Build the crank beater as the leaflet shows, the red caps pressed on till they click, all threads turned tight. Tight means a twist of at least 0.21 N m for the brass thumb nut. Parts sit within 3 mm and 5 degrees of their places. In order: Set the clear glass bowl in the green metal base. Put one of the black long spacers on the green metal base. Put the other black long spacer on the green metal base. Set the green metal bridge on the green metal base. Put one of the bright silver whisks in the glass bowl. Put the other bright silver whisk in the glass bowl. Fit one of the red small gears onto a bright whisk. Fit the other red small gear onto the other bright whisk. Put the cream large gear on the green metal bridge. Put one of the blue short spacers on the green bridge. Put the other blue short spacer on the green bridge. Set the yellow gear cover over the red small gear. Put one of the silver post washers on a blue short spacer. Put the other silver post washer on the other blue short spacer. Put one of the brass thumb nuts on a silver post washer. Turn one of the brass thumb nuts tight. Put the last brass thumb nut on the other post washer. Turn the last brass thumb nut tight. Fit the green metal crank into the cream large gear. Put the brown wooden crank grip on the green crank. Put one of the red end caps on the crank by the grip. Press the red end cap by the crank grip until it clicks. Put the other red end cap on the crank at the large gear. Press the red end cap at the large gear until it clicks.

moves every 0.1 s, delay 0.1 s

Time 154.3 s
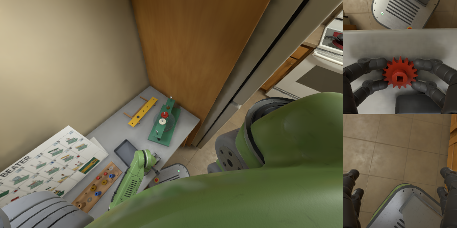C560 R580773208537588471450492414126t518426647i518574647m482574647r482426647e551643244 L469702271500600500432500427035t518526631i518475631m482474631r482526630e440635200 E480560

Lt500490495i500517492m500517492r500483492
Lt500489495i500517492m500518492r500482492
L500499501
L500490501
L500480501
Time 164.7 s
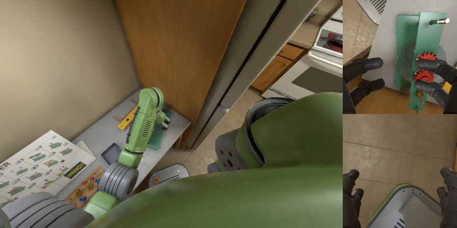C560 R580773208537588471450492414126t518426647i518574647m482574647r482426647e548643242 L483650319500600500405500530047t518532631i518468631m482469630r482532630e456611249 E480560

B498462500
L494499498 B499475500
hold
hold
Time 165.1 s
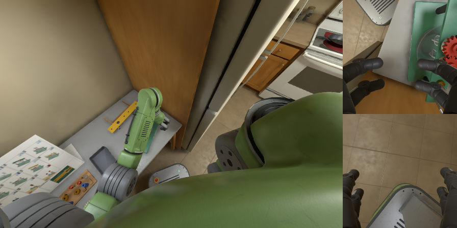C560 R578773207537588470450492414126t518426647i518574647m482574647r482426647e548643242 L481650319500600500405500530047t518532631i518468631m482469630r482532630e455611248 E480560

hold
Lt500501502i500499502m500498503r500502503 B500499500
Lt500510509i500490509m500489510r500511510
Lt500524515i500475515m500474516r500526516
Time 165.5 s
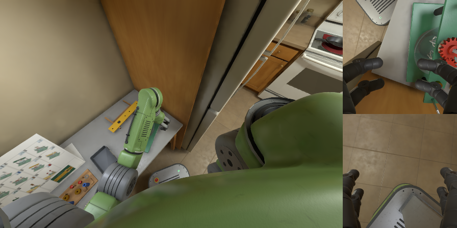C560 R582772208537588471450492414126t518426647i518574647m482574647r482426647e553643244 L483650319501600501405501530050t518533632i518467632m482467632r482533632e460611250 E480560

Lt500533513i500469513m500469513r500530513
Lt500527506i500475506m500475506r500525506
Lt500518500i500483500m500483500r500517500
Li500491499
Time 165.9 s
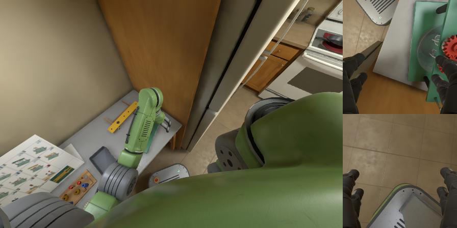C560 R580773208537588471450492414126t518426647i518574647m482574647r482426647e550643243 L482650319500600500405500530120t518568648i518433647m482432647r482568647e458611249 E480560

hold
Lr500501500
hold
hold
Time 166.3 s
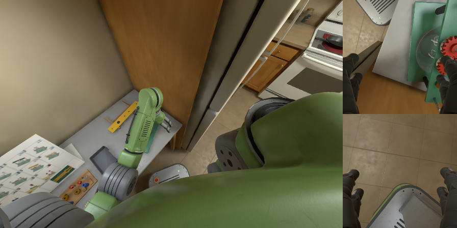C560 R581773208537588471450492414126t518426647i518574647m482574647r482426647e551643243 L483650319500600501405500530126t518574646i518426646m482426646r482574646e459611249 E480560

Le501508503
Le502513504
L496499500t500496500i500505500m500504500r500496500
L483498503500501500500t500490500i500511500m500510500r500490500
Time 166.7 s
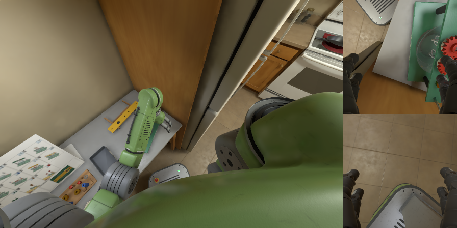C560 R580773208537588471450492414126t518426647i518574647m482574647r482426647e551643243 L483650319500600501405500530126t518574646i518426646m482426646r482574646e459614250 E480560

L469496505500502500500t500488500i500513500m500512500r500488500
L459496506500503500500t500490500i500513500m500512500r500488500
L453495506500503500500t500493500i500513500m500512500r500488500
L450497505500503500500t500495500i500513500m500512500r500488500
